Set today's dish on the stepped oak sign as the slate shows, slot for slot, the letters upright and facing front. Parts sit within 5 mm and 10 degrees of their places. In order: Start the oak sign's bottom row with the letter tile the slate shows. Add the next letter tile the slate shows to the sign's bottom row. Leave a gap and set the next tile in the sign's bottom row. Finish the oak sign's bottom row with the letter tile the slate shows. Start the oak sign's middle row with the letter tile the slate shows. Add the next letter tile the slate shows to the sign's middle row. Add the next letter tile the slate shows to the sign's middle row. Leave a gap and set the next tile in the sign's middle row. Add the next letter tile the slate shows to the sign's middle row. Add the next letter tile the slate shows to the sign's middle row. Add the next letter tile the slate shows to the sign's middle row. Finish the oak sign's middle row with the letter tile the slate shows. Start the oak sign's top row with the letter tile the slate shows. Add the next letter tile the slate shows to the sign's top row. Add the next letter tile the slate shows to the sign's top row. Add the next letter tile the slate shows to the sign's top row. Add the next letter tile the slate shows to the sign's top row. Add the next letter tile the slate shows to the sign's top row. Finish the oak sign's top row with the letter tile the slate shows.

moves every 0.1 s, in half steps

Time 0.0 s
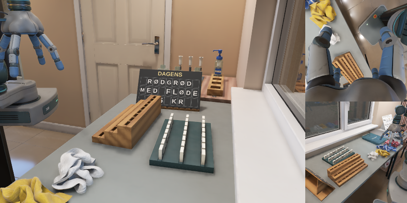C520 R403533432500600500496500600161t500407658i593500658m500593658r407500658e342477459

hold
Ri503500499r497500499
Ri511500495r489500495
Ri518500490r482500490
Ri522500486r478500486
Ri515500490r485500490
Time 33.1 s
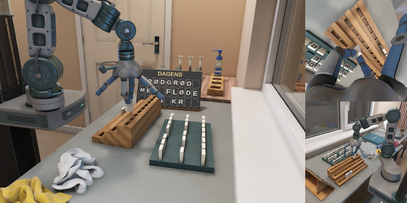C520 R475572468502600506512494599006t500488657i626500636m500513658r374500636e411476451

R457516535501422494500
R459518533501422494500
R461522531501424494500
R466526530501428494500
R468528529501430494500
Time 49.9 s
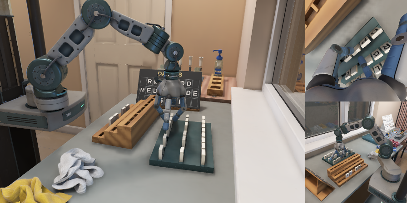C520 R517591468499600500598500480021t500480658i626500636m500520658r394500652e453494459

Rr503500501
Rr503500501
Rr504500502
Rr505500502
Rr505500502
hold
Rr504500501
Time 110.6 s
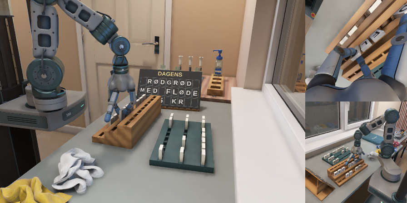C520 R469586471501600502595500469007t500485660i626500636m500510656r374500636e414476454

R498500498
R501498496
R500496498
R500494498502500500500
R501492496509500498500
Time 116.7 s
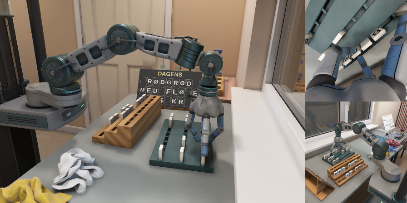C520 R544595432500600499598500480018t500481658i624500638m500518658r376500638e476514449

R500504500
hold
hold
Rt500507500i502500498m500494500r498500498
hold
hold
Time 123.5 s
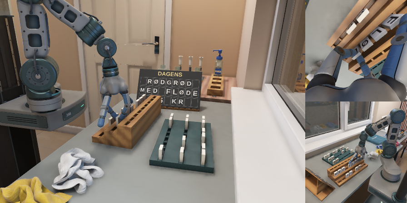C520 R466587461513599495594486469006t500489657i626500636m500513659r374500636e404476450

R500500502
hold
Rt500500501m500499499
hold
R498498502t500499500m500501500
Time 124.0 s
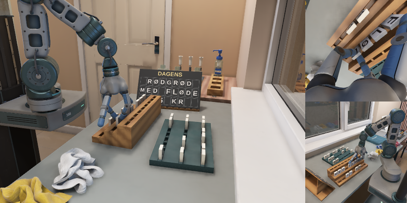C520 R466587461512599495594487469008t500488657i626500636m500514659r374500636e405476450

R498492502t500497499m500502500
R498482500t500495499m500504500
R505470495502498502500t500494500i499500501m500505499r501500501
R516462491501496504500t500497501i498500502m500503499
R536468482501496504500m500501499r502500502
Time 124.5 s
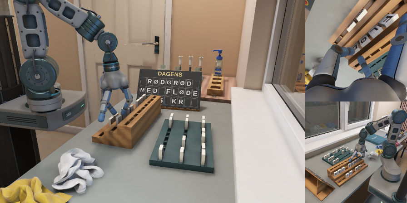C520 R467581460511599495595488471019t500482657i626500636m500519658r374500636e402476449

R558478474501496504500
R578492466501496506500e571508503
R591504460501494506500
R600514454501494504500
R611518454501496504500
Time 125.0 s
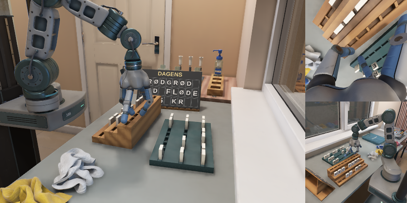C520 R488579451506600497597494475018t500482658i624500638m500519658r376500638e422479450

R613524452501496504500
R611528452502496502500
R606530455502496502500
R599530460502496502500
R586528466500496502500
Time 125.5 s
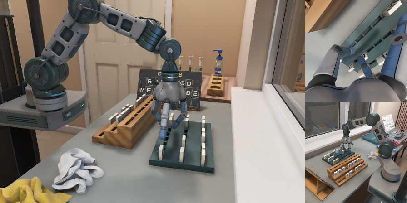C520 R517586440500600500598500479018t500482658i624500638m500519658r376500638e451492447

R568524472500496500500
R546518482
R526512491
hold
hold
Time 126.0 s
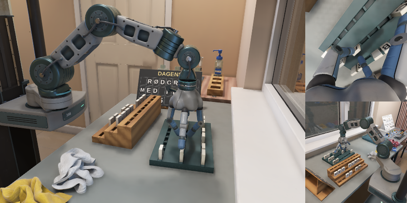C520 R528591435500600500598500481018t500482658i624500638m500519658r376500638e461500446

R500500500500500500500
hold
hold
R500510500
R500520500498500500500
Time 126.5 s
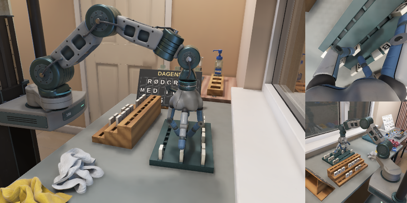C520 R528591435500600500598500481018t500482658i624500638m500519658r376500638e461500446

R500526500
R500522500
hold
R500504500
hold
hold
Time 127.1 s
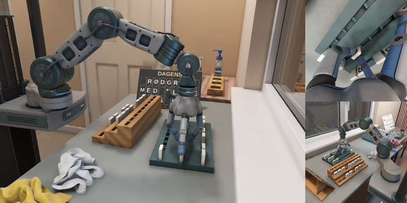C520 R528596435500600500598500481018t500482658i624500638m500519658r376500638e463501446

Rt500506500i502500498m500494500r498500498
hold
Rm500494500
hold
Rt500503499m500495499
Rt500504499m500493498
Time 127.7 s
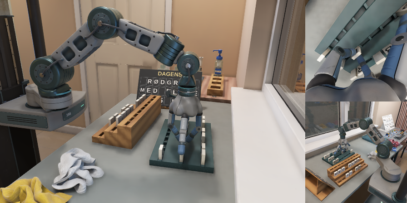C520 R528596435500600500598500481008t500487658i626500636m500514659r374500636e463501446

Rt500506498m500491497
Rt500507497m500490495
Rt500507496m500490494
Rt500508495m500491495
hold
hold
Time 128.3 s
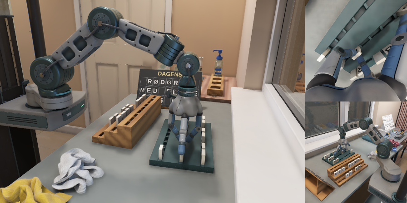C520 R528596435500600500598500481006t500489657i626500636m500513659r374500636e463501446

R500490500
R500480500
R500472500
R496466499
R479460502502502500500
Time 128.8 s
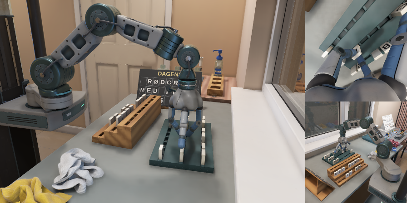C520 R527589435500600500598500480006t500489657i626500636m500514659r374500636e461499447

R458456508e452468495
R439454513502502498500
R424454516504502499500
R411456518504502501500
R401458520504504501500
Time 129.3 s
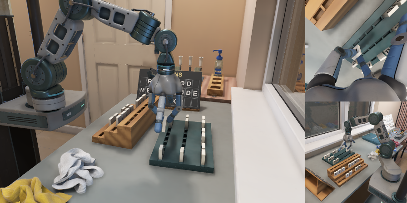C520 R508578439501600502598499478006t500489657i626500636m500514659r374500636e443487446

R394460523506504501500
R392466522506504501500
R394474523506504501500
R396482523506504499500
R402492522506506501500
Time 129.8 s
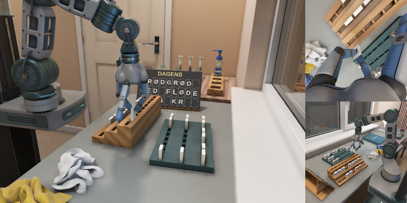C520 R480570445503600506597498474006t500489657i626500636m500514659r374500636e414477446

R412504522506504501500
R427518519506504501500
R440530517506504501500
R459540514506504501500
R475544512506504501500
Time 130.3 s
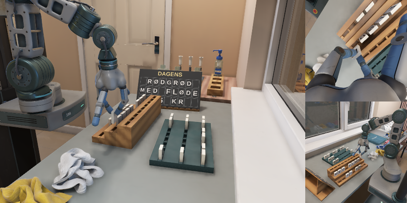C520 R464577449504599511595500470006t500489657i626500636m500514659r374500636e399476446

R490536508
R497524506
R499510504
R500504502
hold
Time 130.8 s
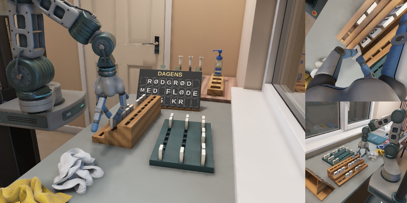C520 R463582450503599512595500469006t500489657i626500636m500514659r374500636e402476446

hold
R498502502494502489500
R495504503489502482500
R496506501492502486500e469502494
R500508500
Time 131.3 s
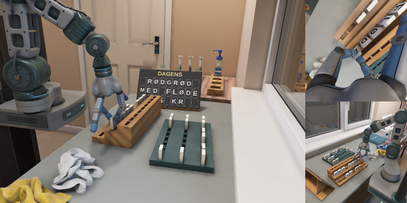C520 R462583451512599507594491468006t500489657i626500636m500514659r374500636e396476446

R499508496500500498500
R501504496
R498502498498500500500
R500504500496500501500
R503508507491500504500
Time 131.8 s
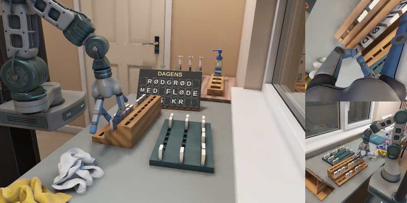C520 R462584450513599505594490468006t500489657i626500636m500514659r374500636e397476446

R504512511487500506500
R504510511485500503500
R503508507487500502500
hold
R500500502498500502500
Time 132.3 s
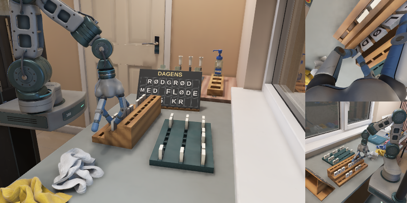C520 R463587452510599495595489469006t500489657i626500636m500514659r374500636e401476447

hold
hold
Rt500500501m500498499
R498500500t500500501m500499500
R498492502t500499500m500501500
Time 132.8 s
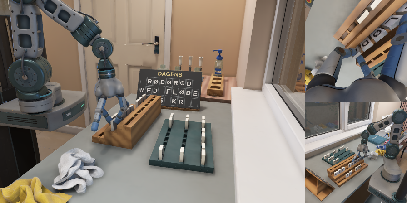C520 R463586452509599495595490469008t500487658i626500636m500515659r374500636e401476447

R500482502t500498499m500503500
R508472512502498502500t500496499m500505499
R520466522t500494500i499500501m500505499r501500501
R541470530502498502500t500496500i498500502m500502499
R560478536501496504500r502500502
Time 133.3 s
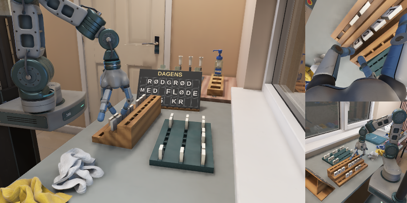C520 R469579457508600496595492471019t500482657i625500637m500519658r374500637e402476448

R580490540501496504500
R594498542501496504500
R604506542502494502500e603522526
R612512544502494502500
R616518544502496502500
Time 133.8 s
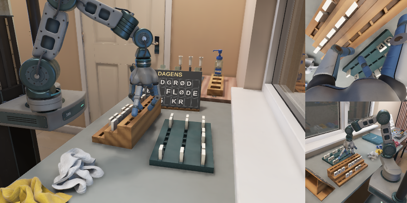C520 R495580469503600498597496475019t500482657i624500638m500519658r376500638e427481455

R620522545502496502500
R618526543502496500500
R613526540502496500500
R607526537502496500500
R597526535502496500500
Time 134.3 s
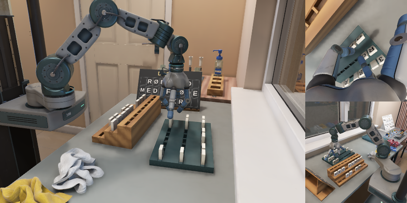C520 R525587480500600500598500479019t500482657i624500638m500519658r376500638e457493466

R580522528
R565520523500498498500
R542514514
R523510506
R510504502500500500500
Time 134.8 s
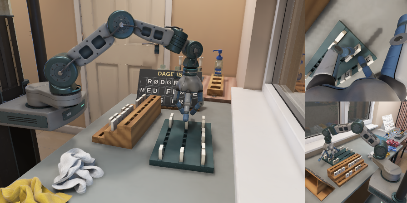C520 R537591484500600500598500480019t500482657i624500638m500519658r376500638e470503472

hold
hold
hold
R498510500500500498500
R498520502500498498500
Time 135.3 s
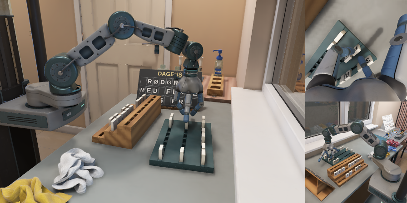C520 R537592485500600500598500480019t500482657i624500638m500519658r376500638e471503472

R498524502
R500520500
R498512498
hold
R500500500
hold
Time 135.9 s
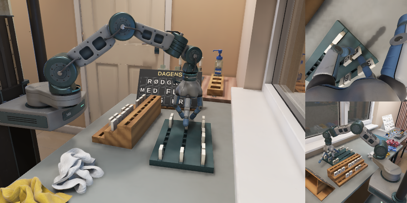C520 R537596485500600500598500481019t500482657i624500638m500519658r376500638e471504472

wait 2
Rt500507500i502500498m500494500r498500498
hold
Rm500494500
hold
Rt500502499m500494498
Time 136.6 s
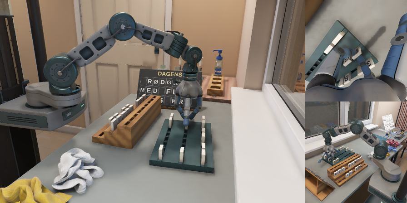C520 R537596485500600500598500481008t500487658i626500636m500514659r374500636e471504472

Rt500503499m500491497
Rt500504499m500490496
Rt500505499m500489495
Rt500507497m500489494
Rt500508496m500490495
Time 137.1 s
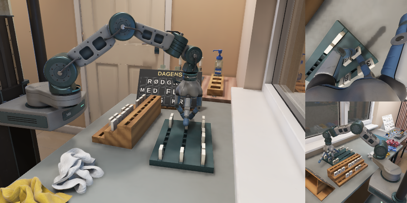C520 R537596485500600500598500481006t500487659i626500636m500512659r374500636e471504472

hold
hold
R500492500
R500482500
R500472500
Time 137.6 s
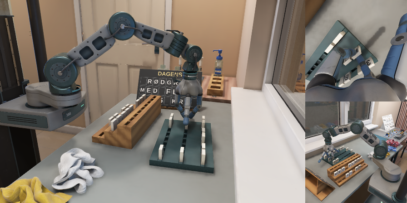C520 R537594485500600500598500481006t500488658i626500636m500513659r374500636e471504472

R496464501
R481458515502502498500e472478495
R459454531502504498500e458468498
R439450541504506499500
R427452551506506499500
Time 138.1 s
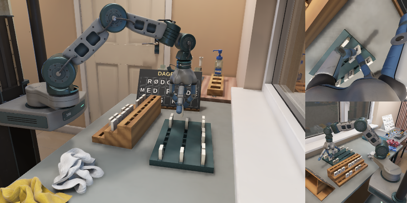C520 R530583490502600502598499478005t500488658i626500636m500513659r374500636e462496471

R420456558508506500500
R415460563508506500500
R415468563508508500500
R417476560508508500500
R427488553506506501500
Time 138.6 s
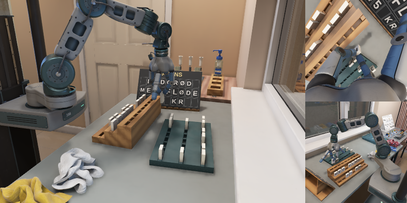C520 R508573506504600509596498472005t500488658i626500636m500513659r374500636e444485471

R441498544506504501500
R459506531
R477508516502502500500
R491506506502502500500
hold
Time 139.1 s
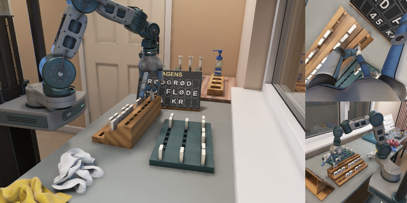C520 R498574513505599511595499469005t500488658i626500636m500513659r374500636e438482471

hold
hold
R498498498506498503500
R496498497511498504500
R496502497
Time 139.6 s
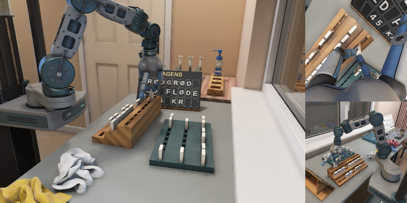C520 R497574513503599515595502470005t500488658i626500636m500513659r374500636e438482469

R498506500
R498506498
R499504494
R499504496498500502500
R502504502496500501500
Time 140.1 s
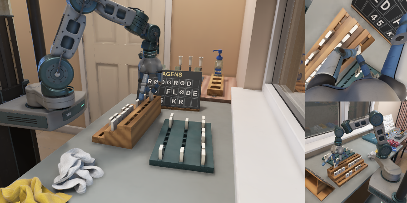C520 R497575512502599516595503470005t500488658i626500636m500513659r374500636e438482469

R502508509489500504500
R502510511485500505500
R504510511483500505500
R504508509485500503500
R501504504491500502500
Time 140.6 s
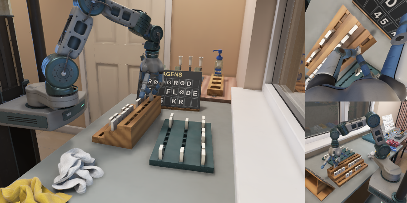C520 R498577514499600504595503469005t500488658i626500636m500513659r374500636e443484476

hold
hold
Rt500500499m500499499
R498502502t500500499
R496494501t500499500m500501500
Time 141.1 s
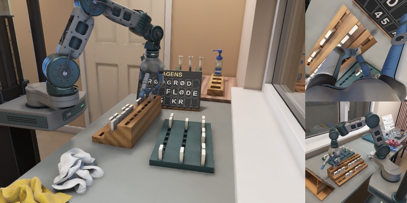C520 R497577514498600503595503469007t500487658i626500636m500514658r374500636e443484476

R498484498t500498500m500503500
R503478484t500496500m500505500
R510478467500498500500t500494500i499500501m500506499r501500501
R524484448t500496500i498500502m500503499
R537494432500498500500r502500502
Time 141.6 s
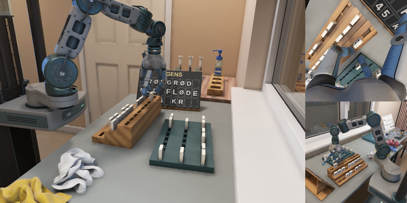C520 R501572506498600503595503470019t500481658i625500637m500519658r375500637e442483473

R550506418498496498500e518516471
R560514408498496498500
R566520399498496500500
R571526393498496500500
R573530394498496498500
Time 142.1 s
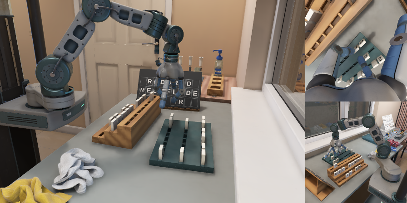C520 R518577480498600502597502474018t500481658i624500638m500519658r376500638e451489465

R573532394499496496500
R575534396498494498500
R574534400498494498500
R569534405498496498500
R564532412
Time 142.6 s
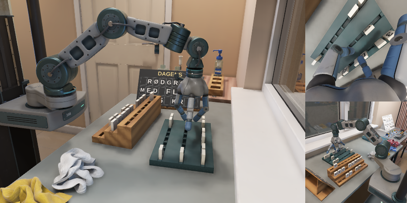C520 R537586453499600501598501479018t500481658i624500638m500519658r376500638e467502456

R555528427496498497500
R545524444
R529516463498498498500
R516510481
R507504493
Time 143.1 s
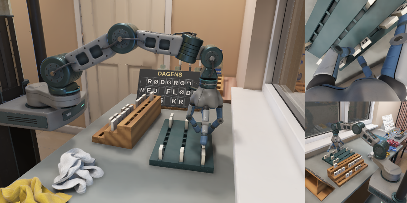C520 R546591442499600501598501480018t500481658i624500638m500519658r376500638e476513452

hold
hold
R500500500
R500502500
R500510500
R502518500
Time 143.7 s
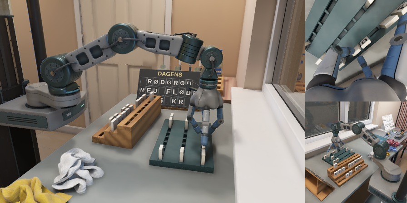C520 R546592442500600500598500480018t500481658i624500638m500519658r376500638e476513452

R502522500498498500500
R500520500
R500512500
hold
R500500500
